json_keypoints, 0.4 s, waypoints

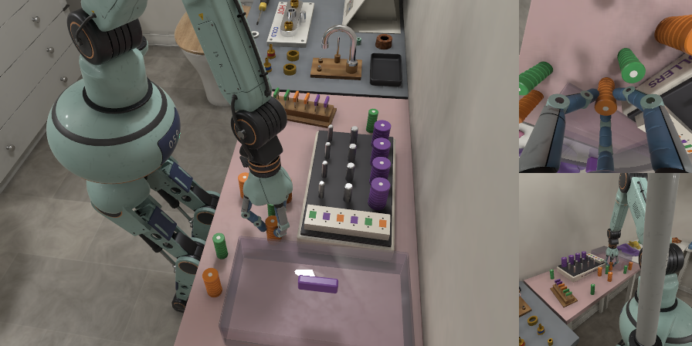R 379 -277 56, 8 -15 -99, 98 18 5, 23, tips 0 -19 146, 18 10 146, -16 9 146. Base. Camera 499 -810 814, -17 65 -74, 98 18 -7
{"arm": {"points": [369.7, -259.0, 174.0, 357.7, -280.6, 54.6, 399.9, -273.0, 56.8], "thumb": [0.0, -19.2, 146.1], "index": [18.1, 10.1, 146.0], "middle": [-15.9, 9.4, 145.9]}, "base": [0.0, 0.0, 0.000]}

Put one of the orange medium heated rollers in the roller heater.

{"arm": {"points": [410.1, -232.9, 245.3, 405.7, -253.2, 126.3, 433.2, -248.3, 127.7], "thumb": [0.0, -9.3, 141.5], "index": [4.7, 2.7, 139.3], "middle": [-3.4, 2.0, 138.9]}}
